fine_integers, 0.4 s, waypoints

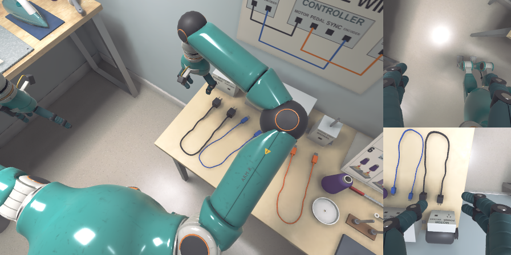R 542 -119 227, 2 -1 -100, 27 96 -1, 57, tips 0 -42 146, 12 32 147, -12 32 147. L 304 318 247, 0 0 -100, 0 -100 0, 126, tips 0 75 145, 12 -74 147, -12 -74 147. Base. Camera 127 -234 807, 40 15 -90, 24 -97 -6
54157,-11934,22729,4249,30892,-162,5657,0,-4178,14588,1151,3189,14689,-1152,3190,14689,30360,31781,24697,31409,4,10,12610,0,7515,14544,1152,-7406,14654,-1152,-7406,14654,0,0,0

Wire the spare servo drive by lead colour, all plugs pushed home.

59516,-16486,16180,5869,30507,-243,4240,0,-3431,14589,1151,3013,14690,-1152,3013,14690,30362,31771,24699,31415,4,3,12610,0,7515,14544,1152,-7406,14654,-1152,-7406,14654,-5,1,2
